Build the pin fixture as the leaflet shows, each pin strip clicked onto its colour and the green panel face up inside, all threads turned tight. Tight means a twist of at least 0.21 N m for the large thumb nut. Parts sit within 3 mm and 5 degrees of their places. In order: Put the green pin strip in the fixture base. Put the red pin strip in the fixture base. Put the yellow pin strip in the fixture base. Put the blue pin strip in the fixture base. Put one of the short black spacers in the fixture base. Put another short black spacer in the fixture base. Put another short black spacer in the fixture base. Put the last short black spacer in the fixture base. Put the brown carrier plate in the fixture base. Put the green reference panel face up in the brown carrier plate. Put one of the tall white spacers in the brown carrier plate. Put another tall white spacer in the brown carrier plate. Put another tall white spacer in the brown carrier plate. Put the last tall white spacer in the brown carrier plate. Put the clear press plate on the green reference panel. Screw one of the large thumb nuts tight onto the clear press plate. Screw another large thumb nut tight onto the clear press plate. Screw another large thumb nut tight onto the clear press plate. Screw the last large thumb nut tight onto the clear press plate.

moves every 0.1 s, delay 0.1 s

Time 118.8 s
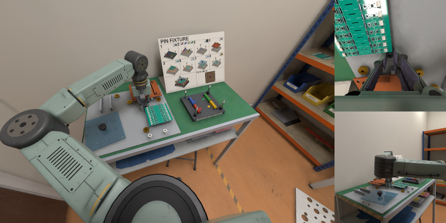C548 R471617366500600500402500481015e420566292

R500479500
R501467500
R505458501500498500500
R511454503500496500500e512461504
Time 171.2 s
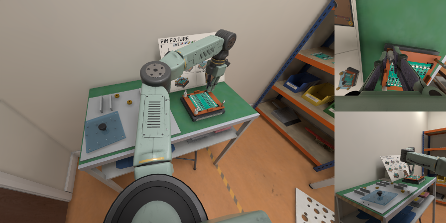C548 R561607393500600500544500410015e492557336

R500486500
R500474500
R499464499
R498460498500501500500
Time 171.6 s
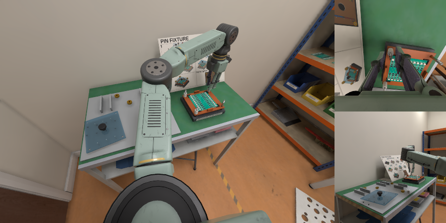C548 R561598393500600500544500410026e494553335

R492467492500502500500
R484480485500504500500
R472492475500507500500
R464497468499509500500
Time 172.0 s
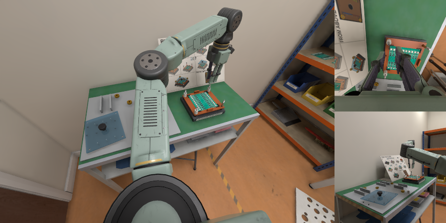C548 R554588387500600501539501408026e485547332

R457500462499511500500
R454501458499512500500
R453501457499512500500
R452500457499512500500e444506475
